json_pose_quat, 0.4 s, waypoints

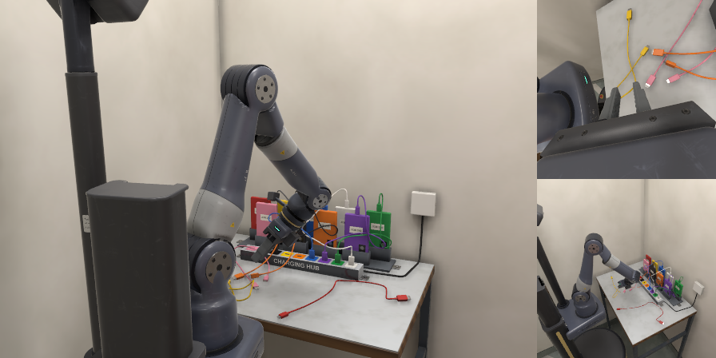R 347 -35 109, -10 62 -78, 98 -10 -20, 25. Base. Camera -804 -391 590, 94 27 -22, 27 -96 -1
{"arm": {"position": [0.347, -0.035, 0.109], "rotation": [0.286, -0.719, -0.609, -0.176], "gripper": 0.025}, "base": [0.000, 0.000, 0.000]}

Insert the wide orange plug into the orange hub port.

{"arm": {"position": [0.398, -0.014, 0.109], "rotation": [0.302, -0.554, -0.761, -0.151]}}
